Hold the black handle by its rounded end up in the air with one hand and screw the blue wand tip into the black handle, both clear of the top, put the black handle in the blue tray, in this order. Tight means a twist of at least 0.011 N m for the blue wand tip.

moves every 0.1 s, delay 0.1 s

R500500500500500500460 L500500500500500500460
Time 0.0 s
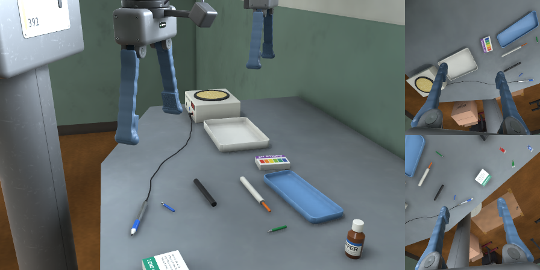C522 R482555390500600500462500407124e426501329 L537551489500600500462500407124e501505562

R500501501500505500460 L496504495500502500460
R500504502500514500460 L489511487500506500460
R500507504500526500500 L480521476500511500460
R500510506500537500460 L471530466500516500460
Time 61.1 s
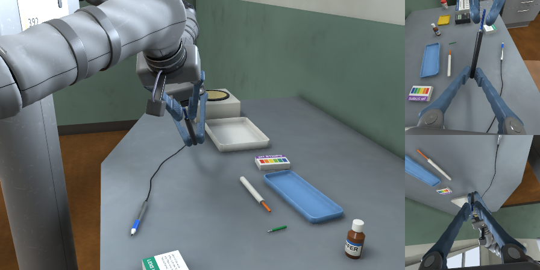C522 R493565435514576563404525491010e427529334 L497587450519560423403522494010e484532583

R500500500490441452500
R500500500490441452500
R500500500489442452500
R500500500490445454490
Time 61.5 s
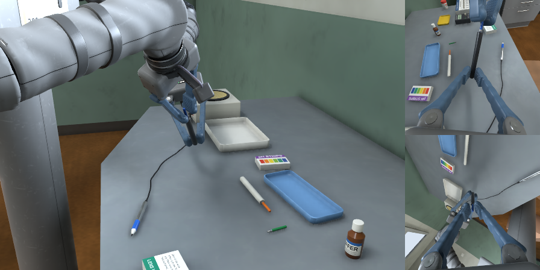C522 R493565435513576563452561437010e427526333 L497587450519560423403522494010e484532583

R500500500492458465500
R500500500495476481500
R500500500501505505500
R500500500506531526500
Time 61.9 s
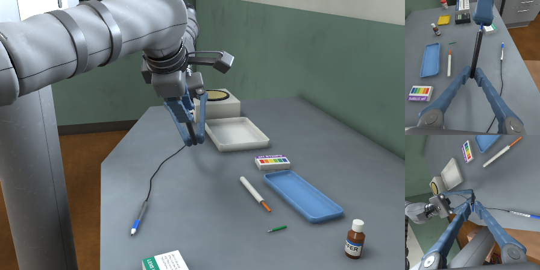C522 R493565434513576563504563423008e427525333 L497587450519560423403522494010e484532583

R500500500509550541500
R500500500510558548500
R500500500511561550500
R500500500511562551500
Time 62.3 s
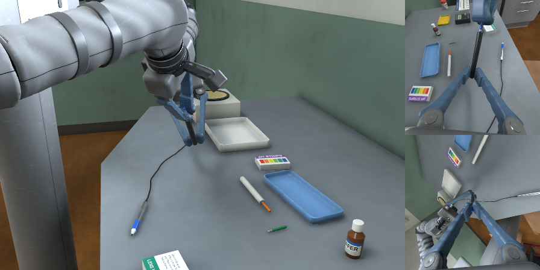C522 R493565435513576563451560437003e427526333 L497587450519560422403522494010e484532583

R500500500512563551500
R500500500512563552500
R500500500512563551500
R500500500512562551500
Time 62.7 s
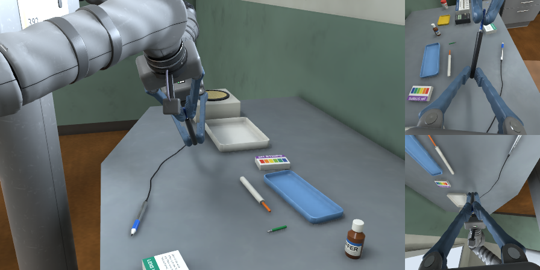C522 R493565434514576563402521496003e426529334 L497587450519560423403522494010e484532583

R500500500512562551500
R500500500512562552500e499515506
R500500500512563552500e499515506
R500500500511563552500e499515507
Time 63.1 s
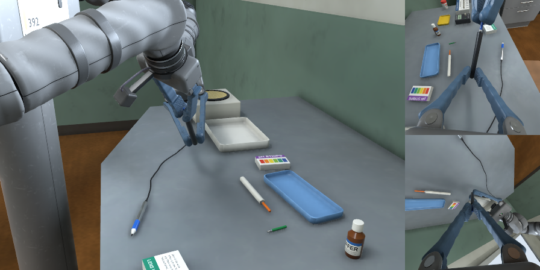C522 R493565435514576563433460563003e426534336 L497587450519560423403522494010e484532583

R500500500511562551500e500515507
R500499500511562551500
R500500500512562551500
R500500500512563552500
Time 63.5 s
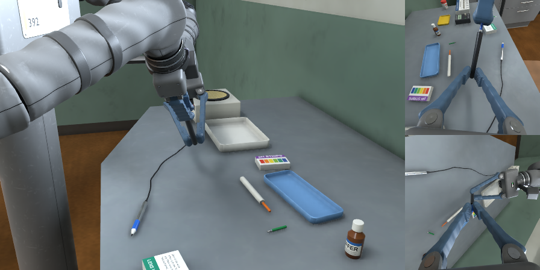C522 R493565434514577563515436575003e426539338 L497587450519560422403522494010e484532583

R500500500512563552500
R500500500511563552500
R500500500511562552500
R500499500512562551500
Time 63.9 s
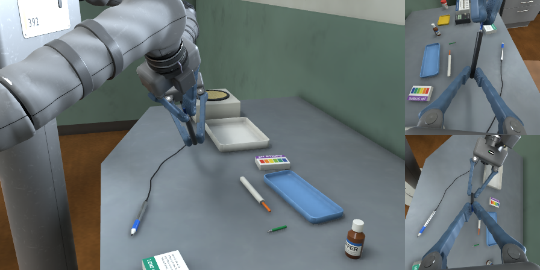C522 R493565434514577562586459531003e426544341 L497587450519560423403522494010e484532583

R500499500512562551500
R500500500512563551500
R500500500512563552500
R500500500511560549510e500523517
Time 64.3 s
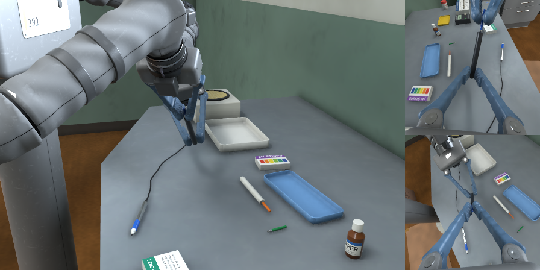C522 R493565434514577563596506472003e426549344 L497587450519560422403522494010e484532583

R499500500509545538504
R500499500506528523500
hold
R500500500501505505500
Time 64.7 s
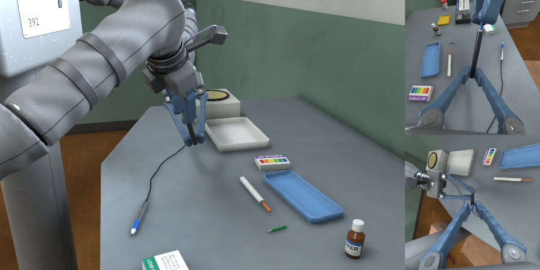C522 R493565434514576563554547431016e426555348 L497587451519560423403522494010e484532583

hold
hold
hold
hold
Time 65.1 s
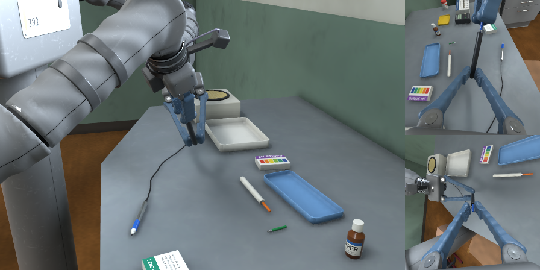C522 R493565434513577563551549430010e426555349 L497587450519560423403522494010e484532583

hold
R500500500497481484500
R500500500494462468500
R500500500491447456500
R500499500490441451500
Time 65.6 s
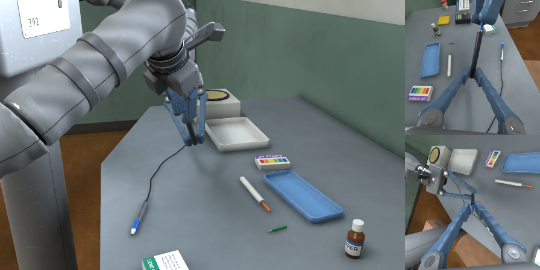C522 R493565435513576563581529448010e426552346 L497587450519560423403522494010e484532583

R500499500489439450500
R500500500489439449500
R500500500490438449500
R500500499490438449500
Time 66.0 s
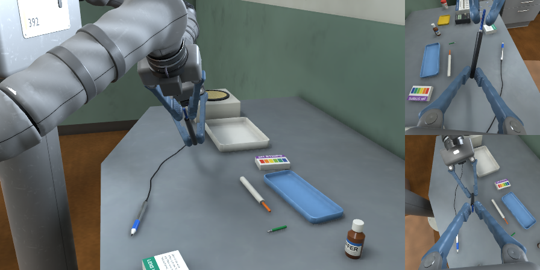C522 R493565435513577563598481503010e426547343 L497587450519560423403522494010e484532583

R500500499490438449500
R500500500489438448500
R500500500489437448500
R500500500489437448500
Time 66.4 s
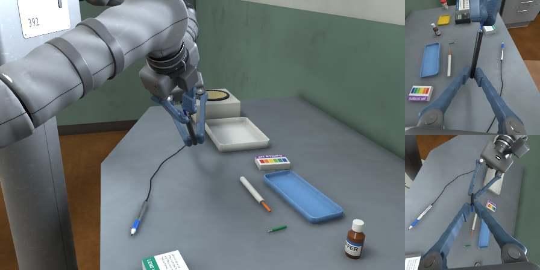C522 R493565435513576563551440562010e426541339 L497587450519560423403522494010e484532583

R500500499489438449500
R500500500490438449500
R500499500490438449500
R500500500489437449500
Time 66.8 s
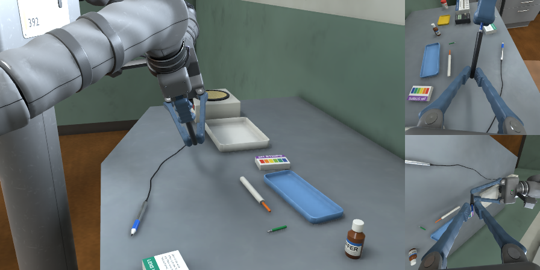C522 R493565435513577563466444575010e427536337 L497587450519560423403522494010e484532583

R500500500489437448500
R500500500489437448500
R500500500490438449500
R500500500489438449500
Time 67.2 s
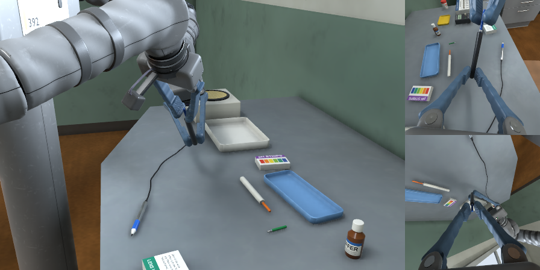C522 R493565435513577563403496525010e427531335 L497587450519560423403522494010e484532583

R500500499489438449500
R500499500489437449500
R500500500489437449500
R500500500489437449500
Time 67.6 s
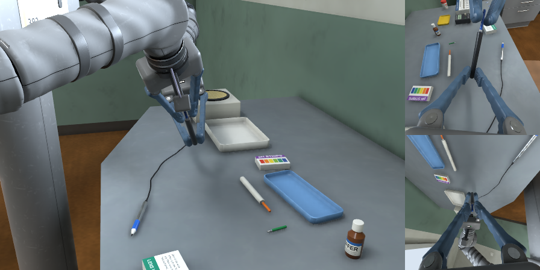C522 R493565434513577563422547458010e427527334 L497587450519560423403522494010e484532583

R500500500489437449500
R500500500490440451490
R500500500493455463500
R500500500496475479500
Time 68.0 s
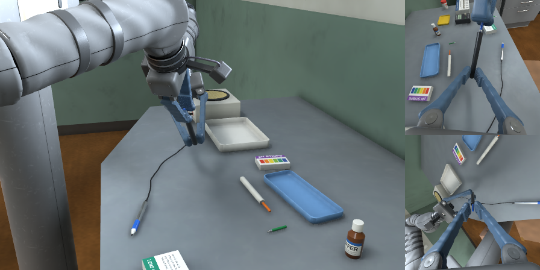C522 R493565435513577563486564424009e427525333 L497587450519560423403522494010e484532583

R500500500501505504500
R500500500505531526500
R500500500508549541500
R500500500510558548500
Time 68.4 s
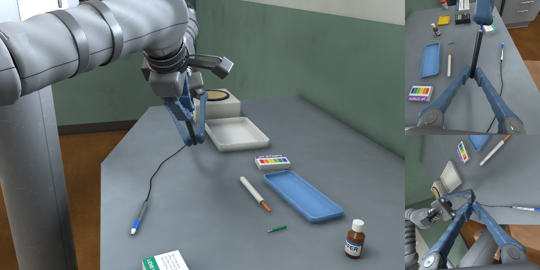C522 R493565435513577563469563429003e427526333 L497587450519560422403522494010e484532583

R500500500511561550500
R500500499511562551500
R500500499511562551500
R500500500511563552500
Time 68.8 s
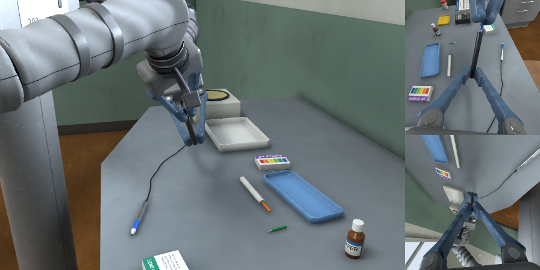C522 R493565434513577563408533479003e427528334 L497587450519560423403522494010e484532583

R500499500511563552500
R499499500511563552500e499514505
R499499500511562551500
R499500500511562551500
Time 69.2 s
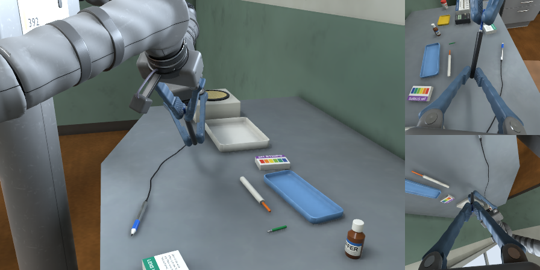C522 R493565435513577563409484538003e427531335 L496587450519560423403522494010e484532583

R500500500511562552500
R500500500511562552500
R500500500511563552500
R500500500511563552500
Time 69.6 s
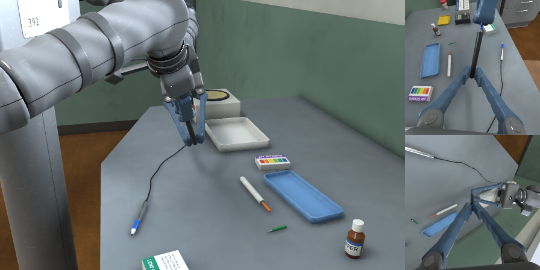C522 R493565435513576563472441576003e426536337 L496587450519560422403522494010e484532583

R500500500511563552500
R500499500511562552500
R500499500511562552500
R500499500511562551500
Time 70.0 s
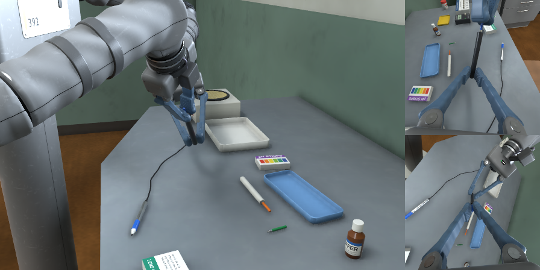C522 R493565435513576563557442558003e426540339 L497587450519560422403522494010e484532583

R500500500511562551500
R500500500511562552500e499520512
R500500500511562552500e500522514
R500500499511563552500
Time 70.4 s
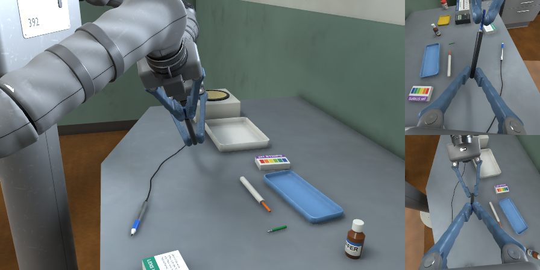C522 R493565435513576563599485497003e426545342 L497587450519560422403522494010e484532583

R500500499511563552500
R499500500511560549510
R500500500508545537504
R500499500505528523500
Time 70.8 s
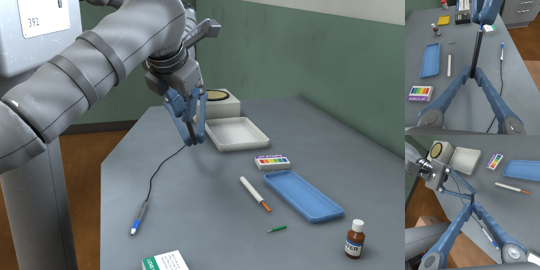C522 R493565434514577563563542435014e426553347 L497587451519560423403522494010e484532583

R500500500503514512500
hold
hold
hold
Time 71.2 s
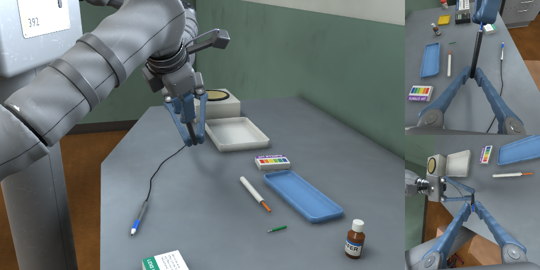C522 R493565434514576563550549429010e426554348 L497587451519560423403522494010e484532583

hold
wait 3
R500500500496482485500
R500500500493464471500
R500500500491450459500
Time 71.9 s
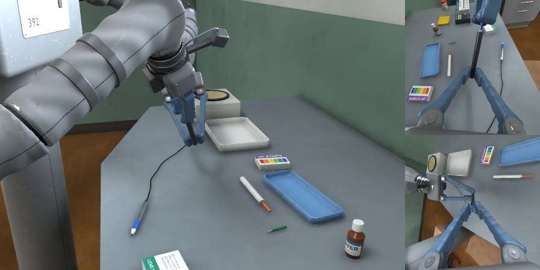C522 R493565434513577563559545433010e426554348 L497587450519560423403522494010e484532583

R500500500490445455500
R500500499490443453500
R500500500490442452500
R500500500490442452500
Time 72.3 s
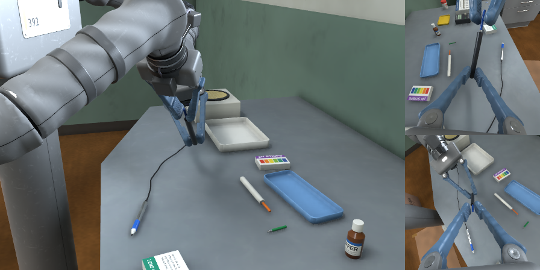C522 R493565435513577563599493488010e426547342 L497587450519560423403522494010e484532583

R500500500490442452500
R500499500490442452500
R500499499490442452500
R500500499490442452500
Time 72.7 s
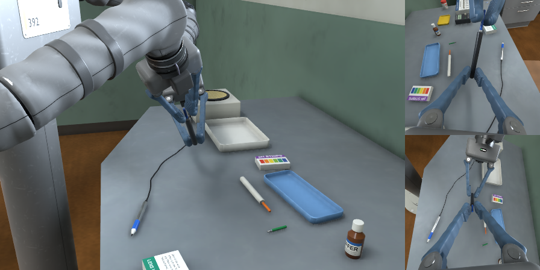C522 R493565435514577563570448548010e426541339 L497587450519560423403522494010e484532583

R500500500490442452500
R500500500490442452500
R500500500490442452500
R500500500490442452500
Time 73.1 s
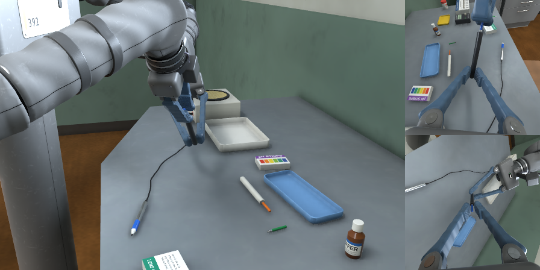C522 R493565435514576563496437577010e426537337 L497587450519560423403522494010e484532583

R500500499489442452500
R500500500490442452500
R500500500490442452500
R500500500490442452500
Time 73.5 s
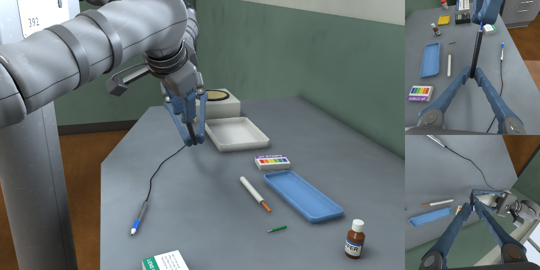C522 R493565435513576563424467556010e426533335 L497587450519560423403522494010e484532583

R500500500490442452500
R500500500489442452500
R500500500489442452500
R500500500490442452500
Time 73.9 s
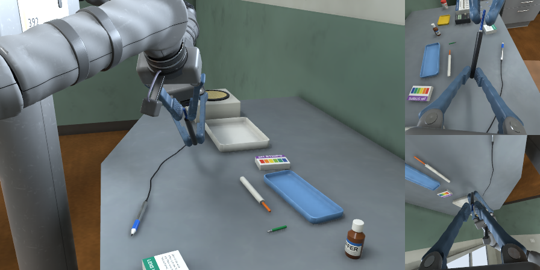C522 R493565434514576563402519498010e427529334 L497587450519560423403522494010e484532583

R500500500490442452500
R500500500490442452500
R500500500489442452500
R500500500489442452500
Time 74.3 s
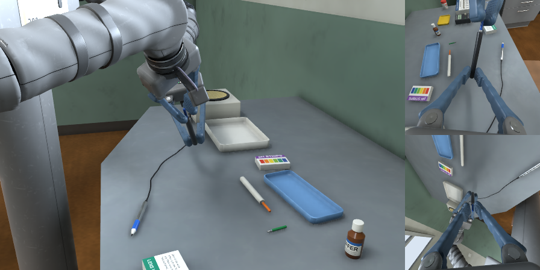C522 R493565435513576563435555447010e427527334 L497587450519560423403522494010e484532583

R500499499490444454490
R500500499492457465500
R500500500496476481500
R500500500501506505500
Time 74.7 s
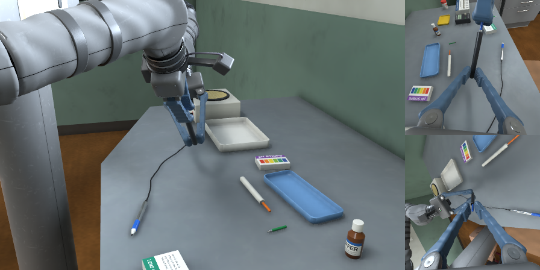C522 R493565434513576563504563423004e427525333 L497587450519560423403522494010e484532583

R500500500506532526500
R500500500509550541500
R500500500510558548500
R500500500511561551500
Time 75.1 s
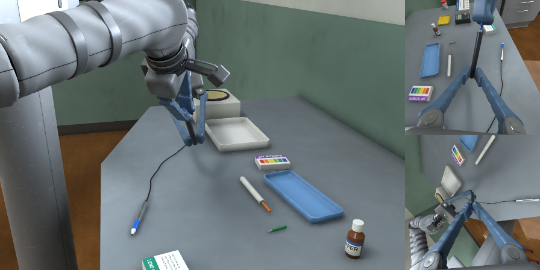C522 R493565434513576563461563432003e427526333 L497587450519560422403522494010e484532583

R500500500511562551500
R500500500511562551500
R500500500511562551500
R500500500512562551500
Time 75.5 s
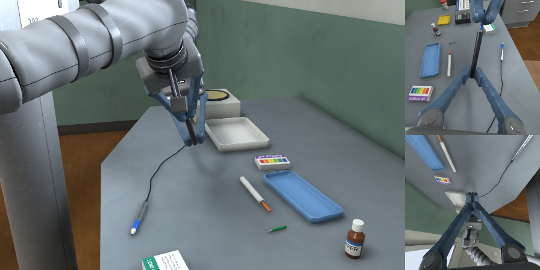C522 R493565434513577563402522495003e427529334 L497587450519560423403522494010e484532583

R500500500512563551500
R500500500512563552500
R500499500512562552500
R500500500512562552500e499515506
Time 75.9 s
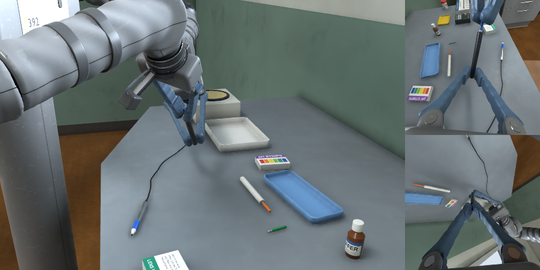C522 R493565434514576563425466557003e426532335 L497587450519560423403522494010e484532583

R500500500511562551500e499516506
R499500500511562552500
R500500500511563552500
R500500500511563552500
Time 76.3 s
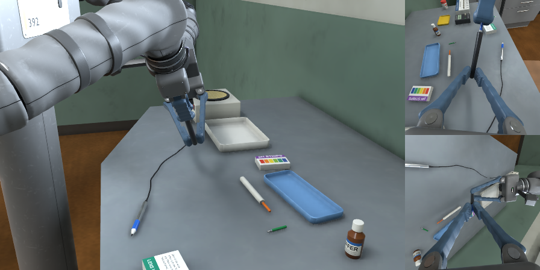C522 R493565434514576563492437578003e426536337 L496587450519560422403522494010e484532583

R500500500511563552500
R500500500511562551500
R500500500512562551500
R500500500512562551500
